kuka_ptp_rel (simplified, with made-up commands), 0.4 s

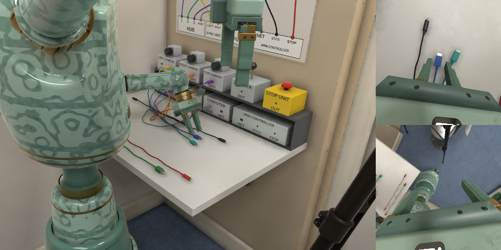R joints 141 64 -118 122 153 -115 92, 349 -298 451, 0 0 -100, 0 -100 0, 110. L joints -6 18 11 99 72 -92 -33, 376 311 31, 32 -38 -86, -77 -64 0, 32. Torso joints 439. Base. Camera 205 -860 611, 11 90 -43, 99 -10 4

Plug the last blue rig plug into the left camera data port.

R: PTP_REL {A1 0.16, A2 -0.01, A3 0.01, A4 -0.01, A5 0.19, A6 -0.13, A7 0.08}
L: PTP_REL {A1 0.82, A2 -1.44, A3 0.34, A4 -2.60, A5 -1.51, A6 1.29, A7 -2.62}
